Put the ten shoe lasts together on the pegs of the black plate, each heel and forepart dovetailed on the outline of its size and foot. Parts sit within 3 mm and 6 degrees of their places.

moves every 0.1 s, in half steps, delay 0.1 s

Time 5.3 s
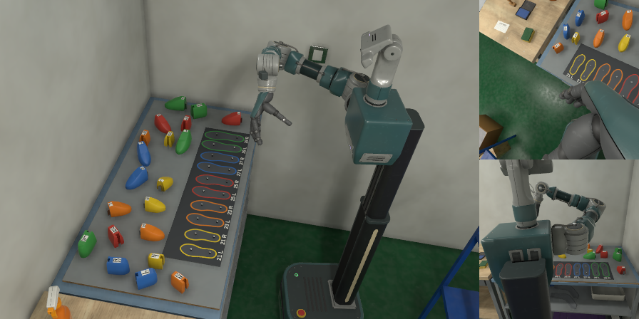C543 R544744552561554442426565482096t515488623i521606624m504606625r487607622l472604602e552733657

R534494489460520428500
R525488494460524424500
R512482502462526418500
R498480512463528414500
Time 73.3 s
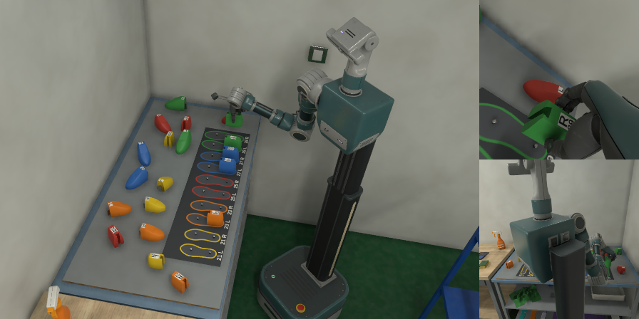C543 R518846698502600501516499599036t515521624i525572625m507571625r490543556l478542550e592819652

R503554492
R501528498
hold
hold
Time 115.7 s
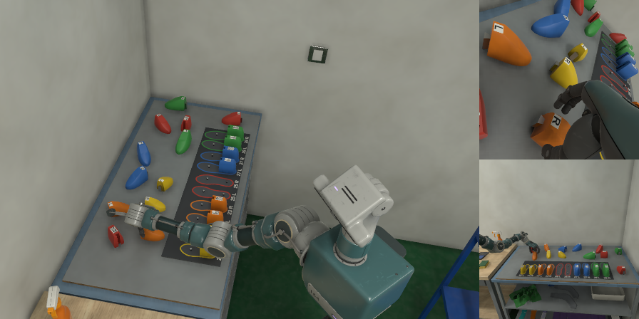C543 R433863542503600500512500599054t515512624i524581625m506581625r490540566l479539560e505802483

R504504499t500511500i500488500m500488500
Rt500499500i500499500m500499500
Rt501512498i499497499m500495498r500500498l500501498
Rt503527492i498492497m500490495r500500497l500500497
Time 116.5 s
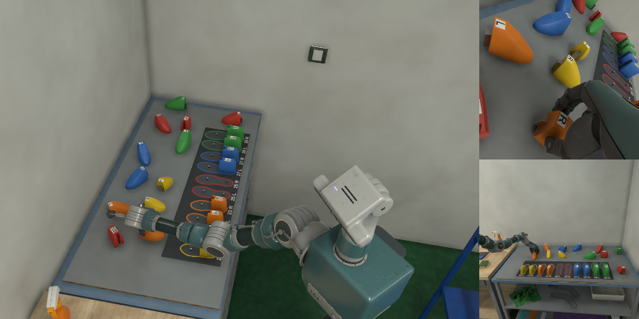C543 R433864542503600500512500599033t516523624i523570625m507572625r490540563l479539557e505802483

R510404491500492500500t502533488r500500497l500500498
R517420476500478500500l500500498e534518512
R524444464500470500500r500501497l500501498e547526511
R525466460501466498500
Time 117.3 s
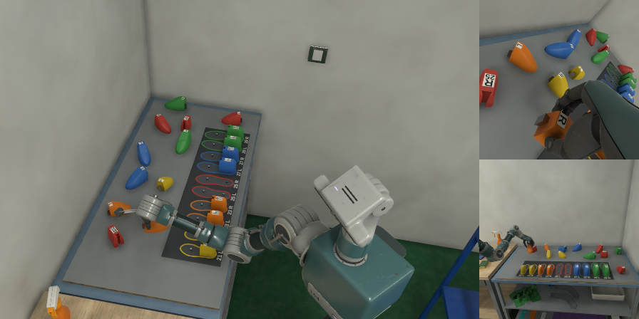C543 R439841531503600501478499598033t515523624i523569625m506572625r490541558l479540552e523811485

R528496459503464499500t502534488r500501499l500501499
R526498458503464499500
R526498458500464500500
R526498458500464500500
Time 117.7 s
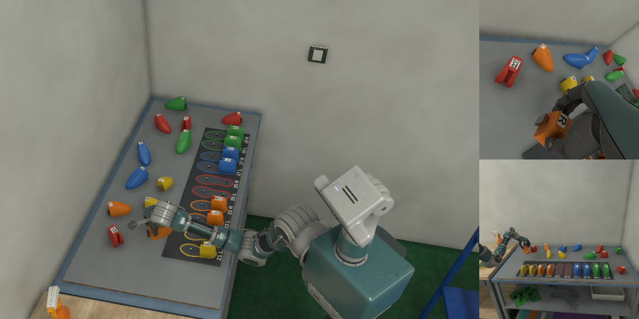C543 R444840522503600504452498588033t515523624i523569625m506572625r490542556l478542551e534815485

R528498459500464500500
R528498459500464500500
R526498458500464500500e546496519
R526498458502464501500
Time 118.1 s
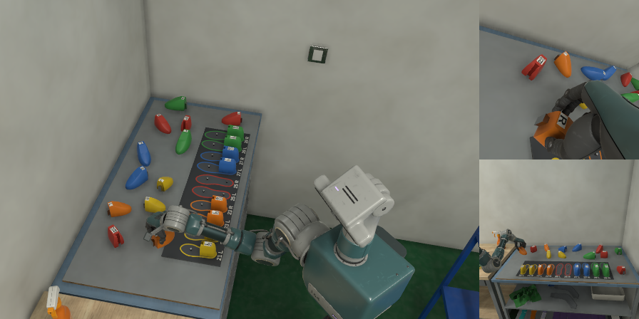C543 R449841513502600504430499572033t515523624i523569625m506572625r490542556l478542551e546817487

R526500458503464499500
R526498458501464498500
R526498458500464500500
R526498458500464500500
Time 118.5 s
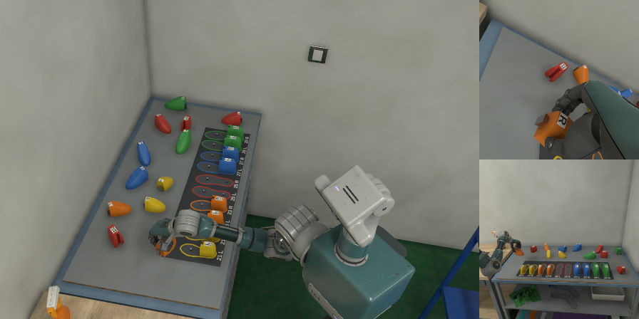C543 R454841504502600506413499550033t515523624i523569625m506572625r490542556l478542551e555815490

R527498456502464501500
R526498458502464501500
R526500458500464500500
R526500458500464500500
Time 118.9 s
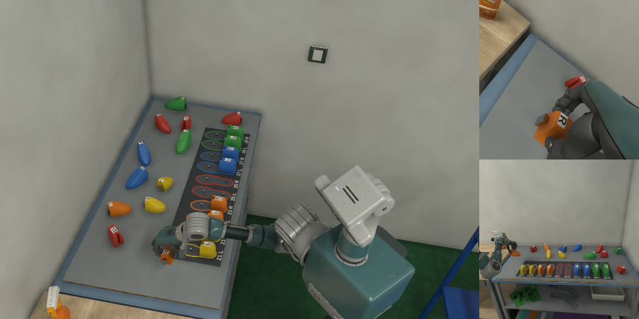C543 R460841495500600507403498524033t515523624i523569625m506572625r490542556l478542551e564813494

R526502458502464501500t501534487i499483495r500501499
R526506458501464503500
R522510463499468502500
R517514472500476500500
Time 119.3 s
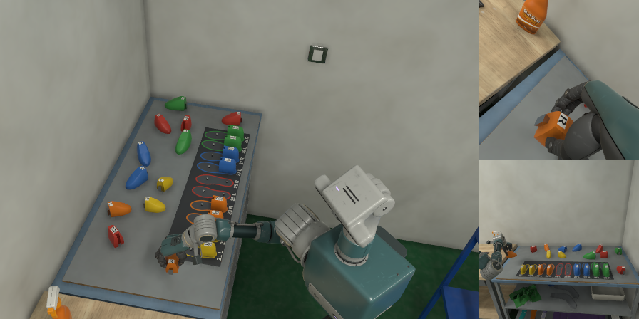C543 R465842486497600507400498497033t514523624i524569625m506572625r490543556l478542551e570808499

R511512483500484500500
R505506491
hold
Rt504534488i498485495
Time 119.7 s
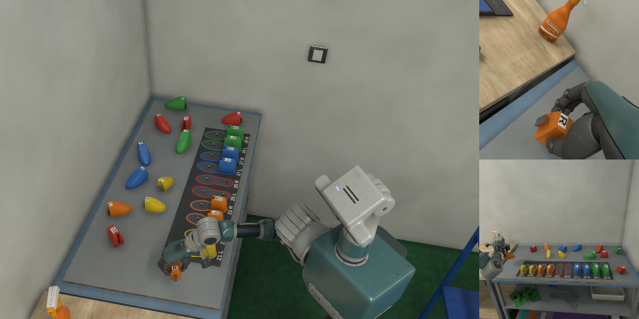C543 R467844483497600507401498484033t513523624i524568625m506572625r490543556l478542551e572806501

hold
hold
hold
R498498499
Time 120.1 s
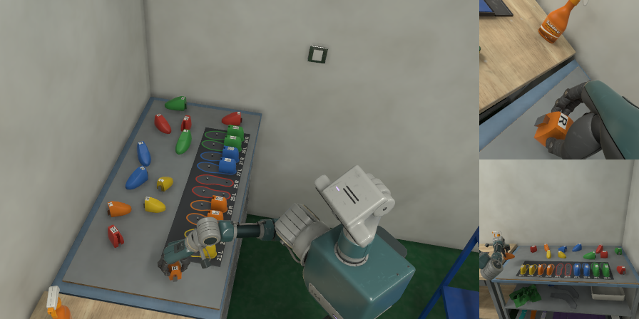C543 R467844483497600506401498484033t513523624i524568625m506572625r490543556l478542551e572806501

hold
hold
hold
Rt505534487
B497496500
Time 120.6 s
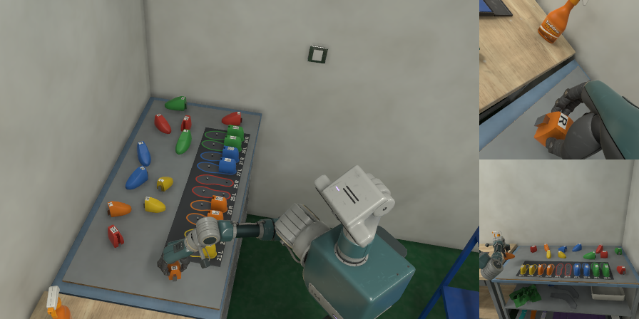C543 R467844483497600506401498484033t513523624i524568625m506572625r490543556l478542551e572806501

B493491500
B489485500
R502500505 B486480500
B483476501
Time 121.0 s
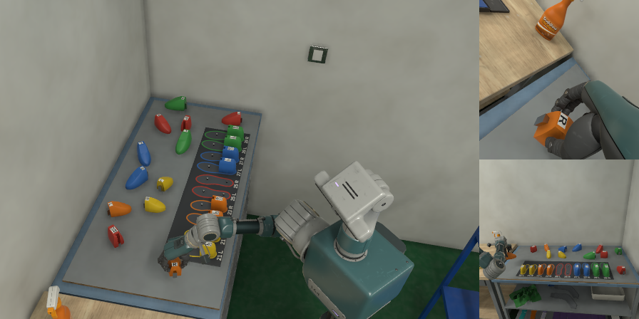C543 R467844488497600507401498484033t514523624i524569625m506572625r490543556l478542551e572806505

B480472501
B477468500
B475465500
B472461501
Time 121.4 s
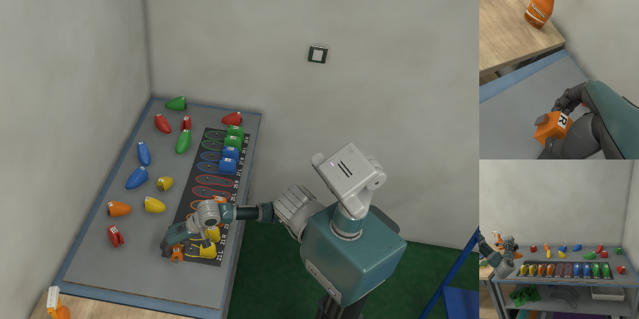C543 R467844504497600507401498484033t514523624i524569625m506572625r490543556l478542551e572806520

B470458501
B468456501
B467454500
B465452501
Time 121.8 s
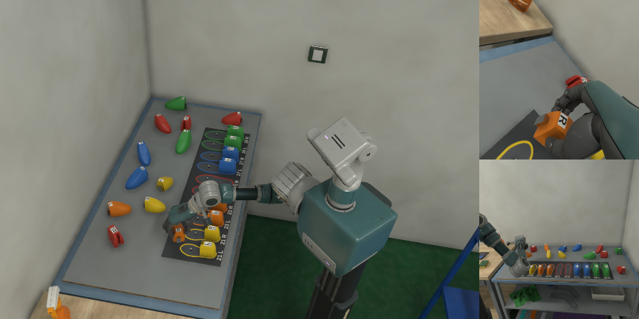C543 R466844527497600506401498484033t514523624i524569625m506572625r490543556l478542551e572806542

B464451501
B464450501
B464449500
B464449501
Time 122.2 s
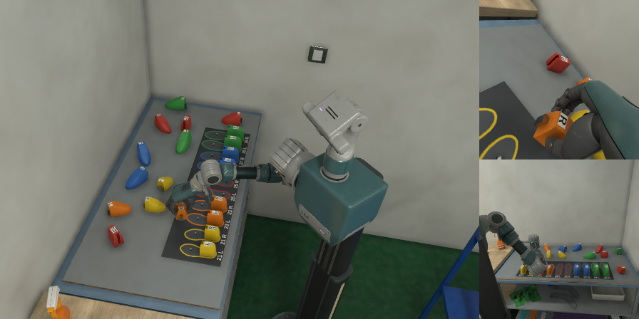C543 R467844553497600506401498483033t514523624i524569625m506572625r490543556l478542551e572806569

B464451501
B465452501
B466454501
R501498496 B468455501
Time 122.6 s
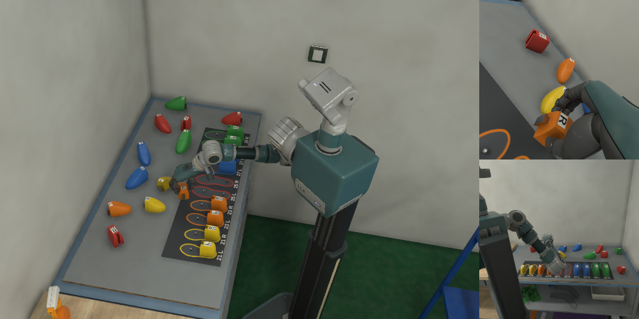C543 R466844580497600506401498483033t514523624i524569625m506572625r490543556l478542551e572806595

B470458500
B472461500
B474464501
Rt505534488i498484496 B477468501
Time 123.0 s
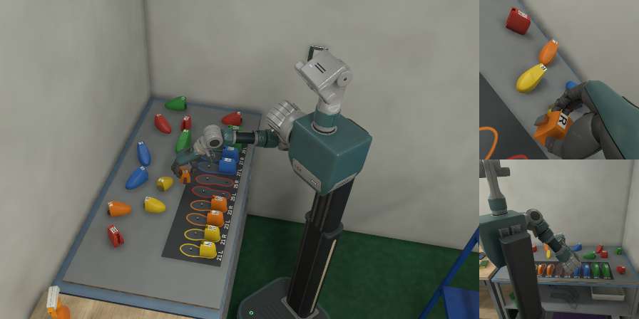C543 R466844602497600506401498483033t514523624i524569625m506572625r490543556l478542551e571806618

B480472500
B483476500
B486480501
B489485501
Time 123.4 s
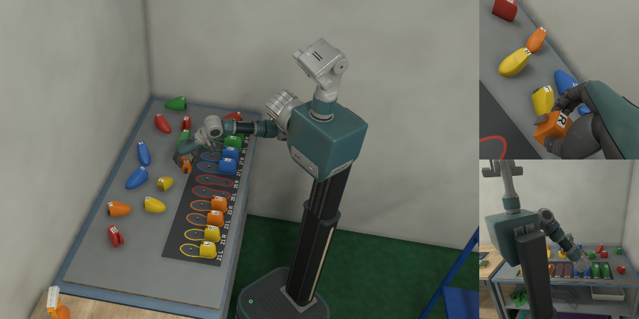C543 R466844616496600506402498483033t516523624i524569625m506572625r490543556l478542551e571806634

B492490500
B496495500
hold
hold
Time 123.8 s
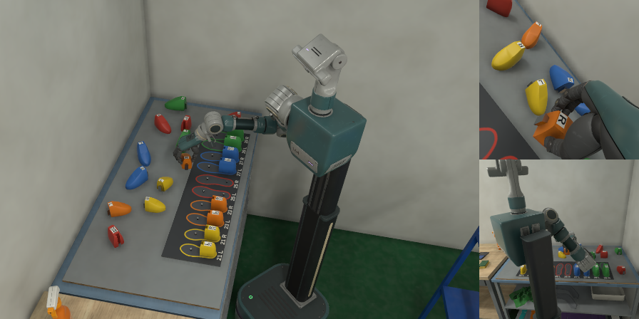C543 R466844621496600506402498483033t516523624i524569625m506572625r490543556l478542551e571806640

hold
hold
hold
Rt502534488
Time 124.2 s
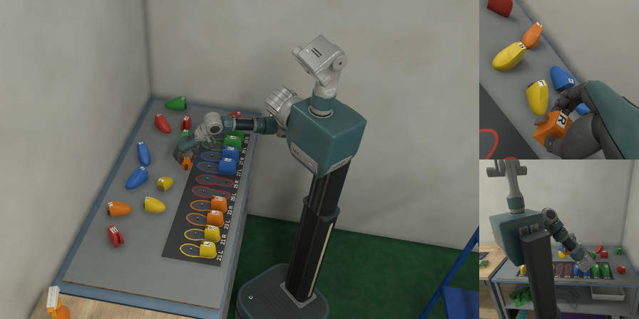C543 R466844620497600506402498483033t516523624i524569625m506572625r490543556l478542551e571806640

hold
hold
R509498488500490500500
R515498476500480500500
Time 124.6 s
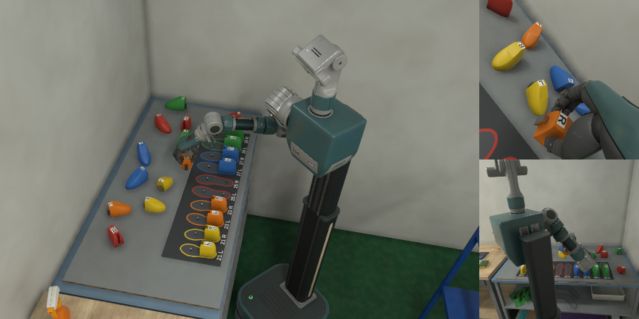C543 R466844620496600506402498482033t515523624i524569625m506572625r490543556l478542551e571806640

R522498468501472498500
R526500463501466498500
R526498463502464501500
R527498461502464501500
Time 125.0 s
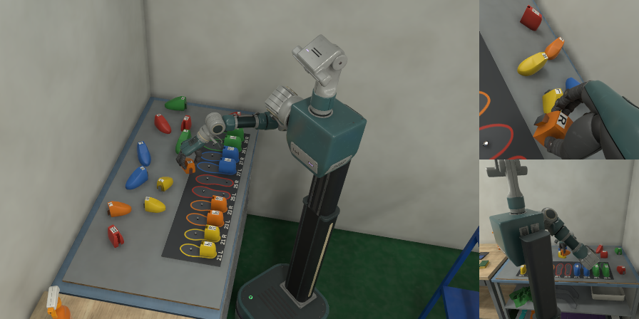C543 R471844613496600506408499460033t515523624i524569625m506572625r490543556l478542551e572802645

R527500461501462498500
R527500461501462498500
R527498461500464500500
R527498461500464500500
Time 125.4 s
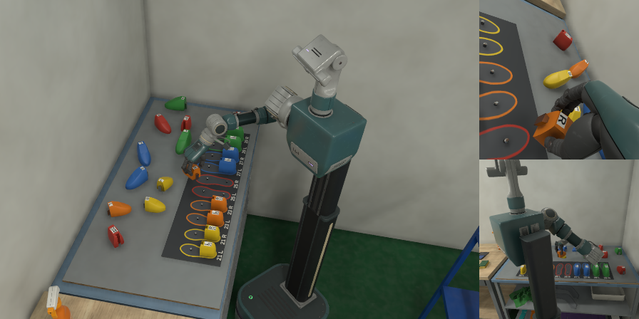C543 R476844605495600505423500436033t515523624i524569625m506572625r490543556l478542551e570795652

R527500461501464498500
R526500463501464498500
R526500463502464501500
R527498461502464501500
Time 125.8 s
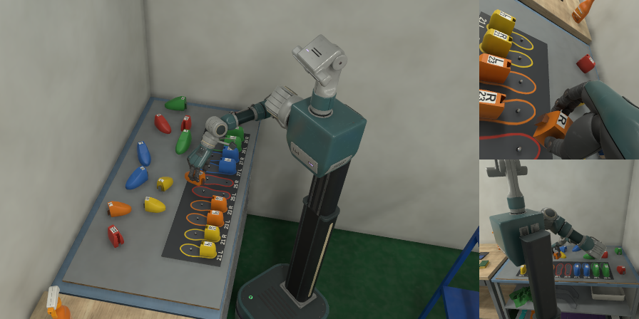C543 R482844597495600504444501417033t515523624i524569625m506572625r490543556l478542551e566790657

R527500461501464498500
R527502461501464498500
R526504463502464501500
R526504463502466501500t501534488e469496504
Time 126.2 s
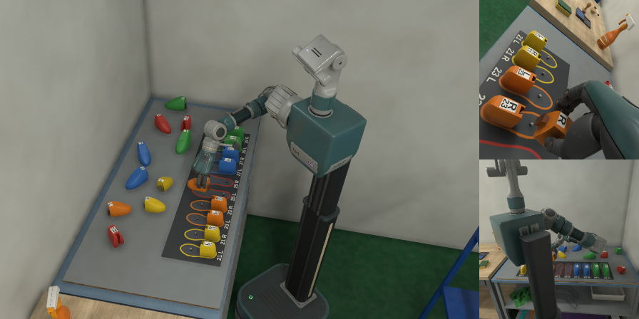C543 R487845589494600504468502405033t515523624i524569625m506572625r490543556l478542551e559786660

R522508470500472500500
R516510478500480500500
R509506488500490500500
hold
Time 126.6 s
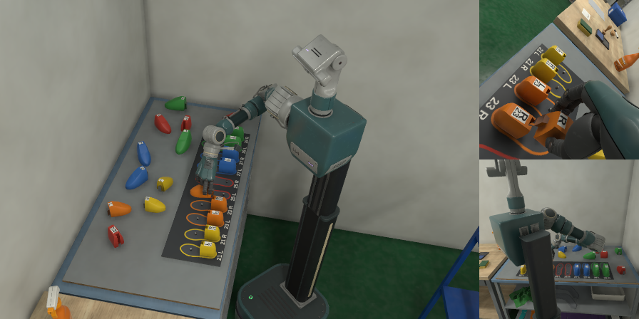C543 R491847583494600503487502401033t514523624i524569625m506572625r490543556l478542551e553785661

hold
hold
R503504499498502499500
R503508497499504497500
R503512497
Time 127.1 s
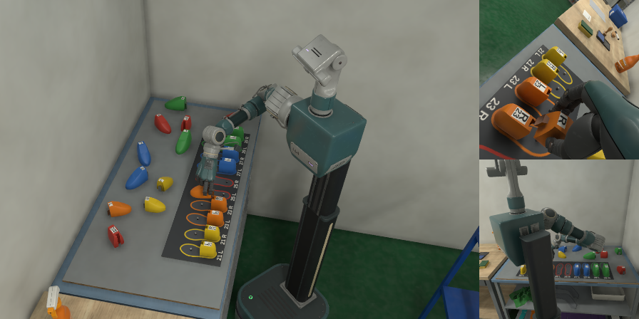C543 R491847583494600502487502401033t514523624i524569625m506572625r490543556l478542551e553786661

R501514498500502500500
R501516498
R501514498t504534488
hold
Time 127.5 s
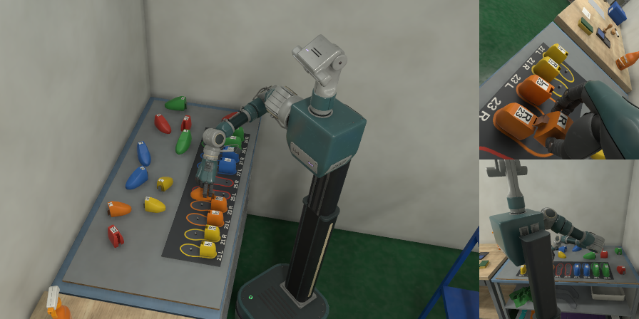C543 R491851583495600502485501401033t514523624i524569625m506572625r490543556l478542551e553787660

hold
hold
R503516499501500503500
R504528499501498503500
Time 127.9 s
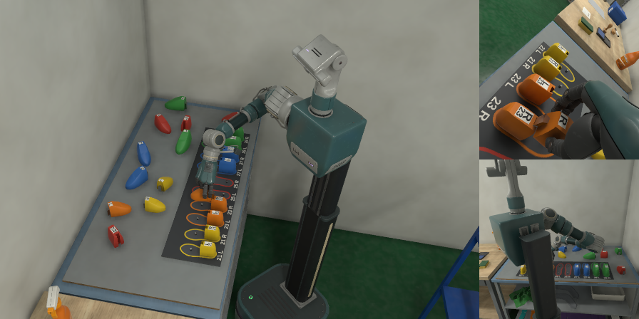C543 R491851583495600502485501401033t514523624i524569625m506572625r490543556l478542551e553787660

R504532499501498503500
R503534499
R503536499
R503534499
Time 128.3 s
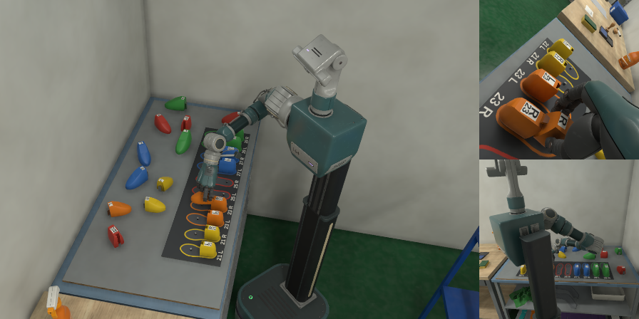C543 R492857583493600502486501401033t514522624i524569625m506572625r490543556l478542551e554789658

R501530498
R501524498
R503522499
R503520499
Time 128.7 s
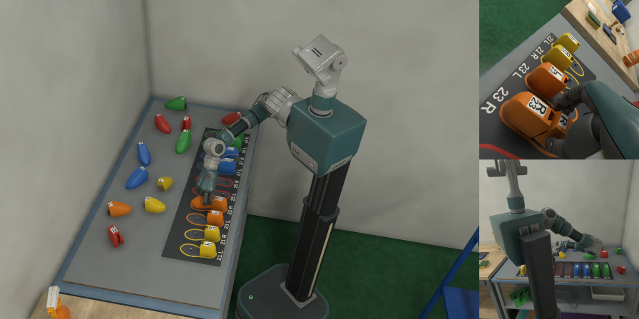C543 R491863583493600503486502401033t514523624i524569625m506572625r490543556l478542551e554791657

R503514499
hold
hold
Rt502518496i499492498m500490497
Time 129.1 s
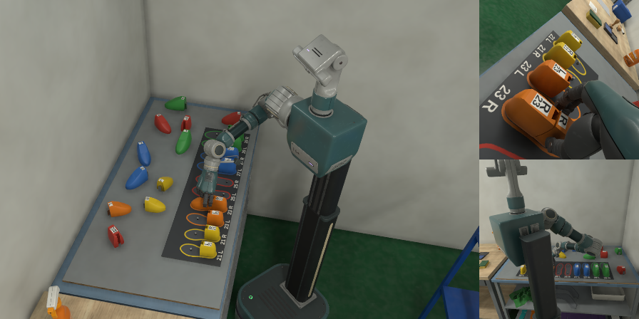C543 R492865583493600503486502401033t514522624i524569625m506572625r490543556l478542551e554792656

R503504499t500501500i500499500m500499500
Rt500499500i500501500m500501500
R503498499t500499500i500502500m500502500
R502474501t500499500i500502500m500502500
R498446499499502502500t500498500i500503500m500502500
R488436504500514500500t500494500i500507500m500506500r500499504l501498502
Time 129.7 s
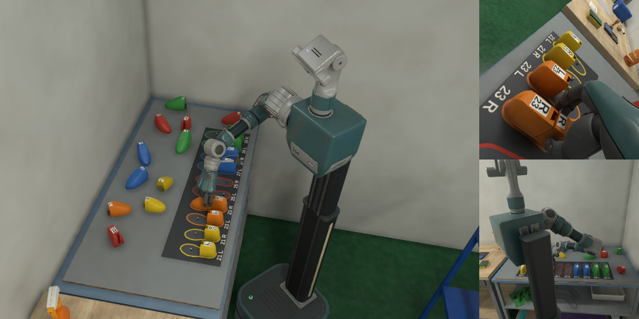C543 R492863584493600503486502401038t514520624i524571625m506574625r490543556l478542551e554791657

R478440509501526498500t501497500i500504500m500502500l501498503e515498501
R469458510500532500500t501494500i499507500m500506500r500498507l501498506
R466476511498536499500m500503500l500499505
R465488513499536497500r500500504l500499503
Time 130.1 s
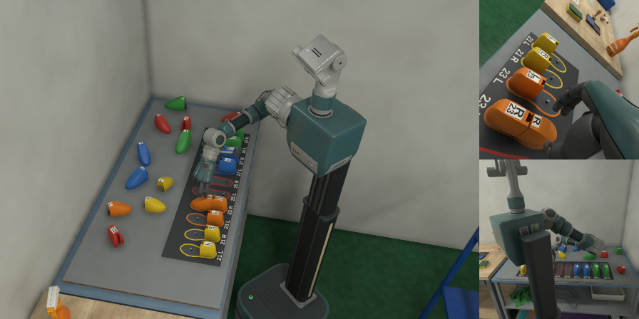C543 R487851585493600504470502405047t515516624i524577625m506579626r490541560l479540554e557790658

R465492515501536498500i500502500r500500502l500500502
R463494514500536500500r500500502l500500502
R465496513500536500500
R465498513500536500500r500500502
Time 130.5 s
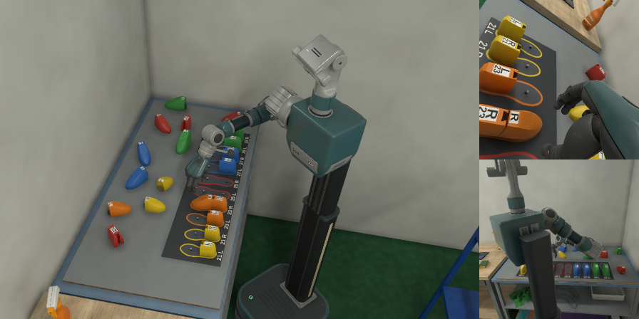C543 R479848589496600504445501417054t515512624i524581625m506581626r490541564l478539558e560795654

R465500513500536500500
R465500513498536499500
R465500513498536499500
R465500515500536500500r500499500
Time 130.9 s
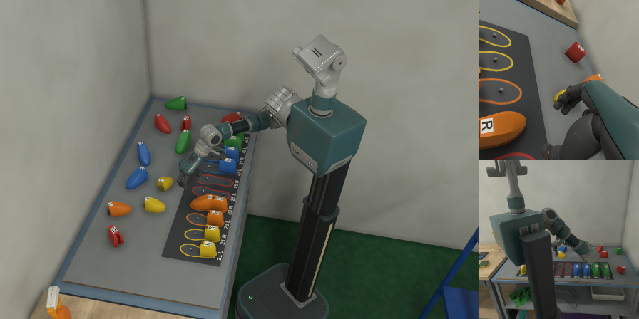C543 R472848592497600505424501435054t515512624i524581625m506581626r490541566l478539559e561802647

R467500516500536500500
R467498516500536500500
R465498515500536500500
R465500515500538500500
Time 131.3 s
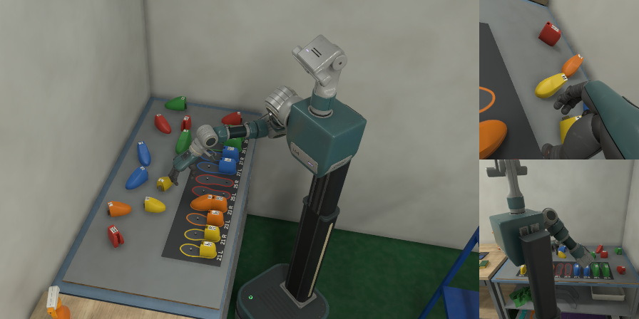C543 R464848596499600504409501458054t515512624i524581625m506581626r490540566l478539559e560808639

R465500515500536500500
R467498514498536499500
R467498516498536499500
R467502516500536500500
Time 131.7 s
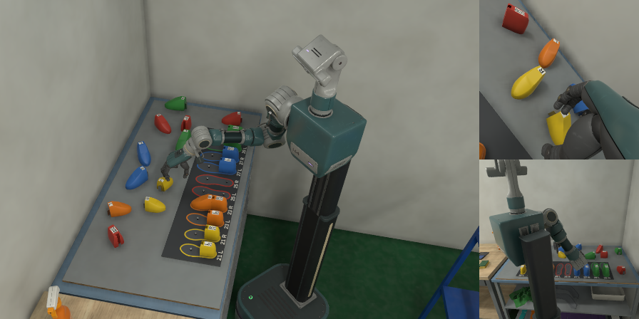C543 R456848600501600503401501485054t515512624i524581625m506581626r490540566l478539559e556815630

R467502516500536500500
R467502516500536500500
R467502516500536500500
R467506516500536500500
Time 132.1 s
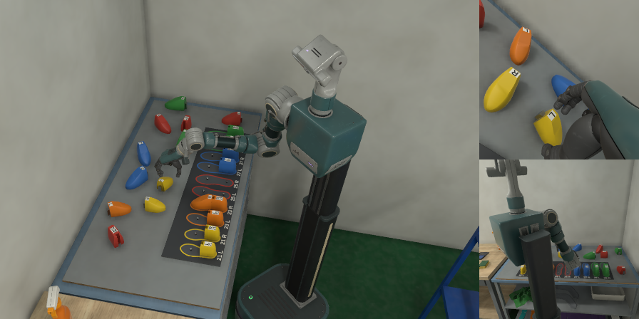C543 R449849604502600503401501513054t515512624i524581625m506581626r490540566l478539559e550819621

R469508514500536500500
R476512513499528502500
R484516509499520502500
R493510506500510500500
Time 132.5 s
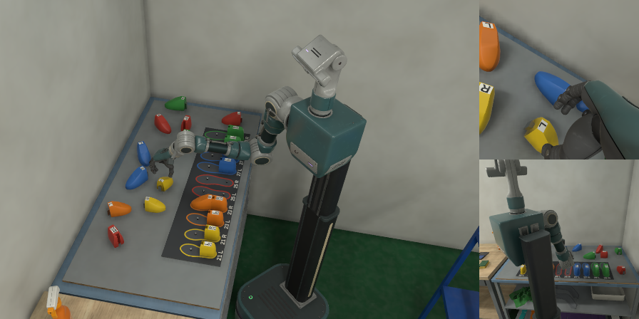C543 R442851607502600501407501538054t515512624i524581625m506581626r490540566l478539559e543821613

hold
hold
hold
hold
hold
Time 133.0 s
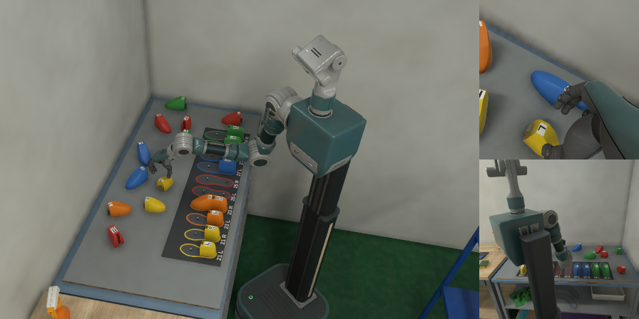C543 R440853608502600501409501542054t515512624i524581625m506581626r490540566l478539559e542822611

hold
R504498499
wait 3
R504520501
R504542501
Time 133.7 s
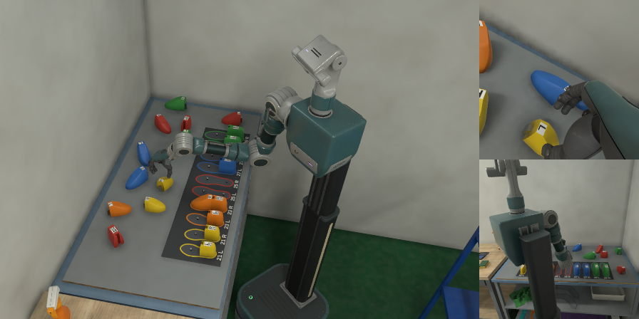C543 R441853608502600501409501542054t515512624i524581625m506581626r490540566l478539559e542822611

R503552499
R503550499t500503500i500497500m500497500
R503540499t500509500i500492500m500491500
R503526499t500512500i500488500m500488500
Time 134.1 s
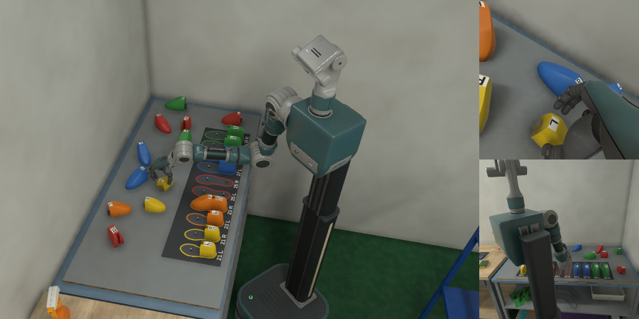C543 R441864608502600501409502541051t515513624i524580626m506580626r490540566l478539559e544822610

R503512499t500511500i500488500m500488500
Rt500510500i500489500m500489500
Rt500500499i500499499m500498499
Rt501514497i499495498m500494497r500501498l501500499
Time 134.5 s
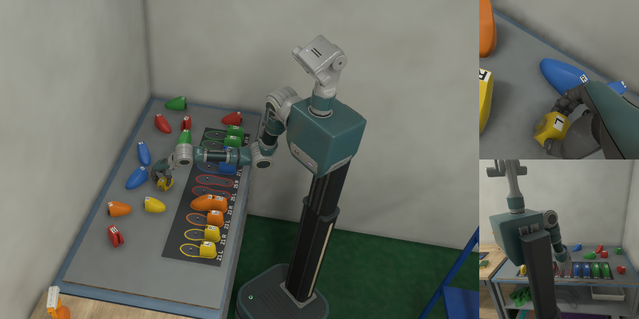C543 R441866608502600501409501541034t515520625i524568626m506570627r490540566l478539559e545822609

R503500499t503528491i498490496m500489494r500500497l501500497
R503482499t504537487i498484495m499483493
R503460499t504535488r500500497
R502426501t503535488i498483495m499482493r500500497l501501498
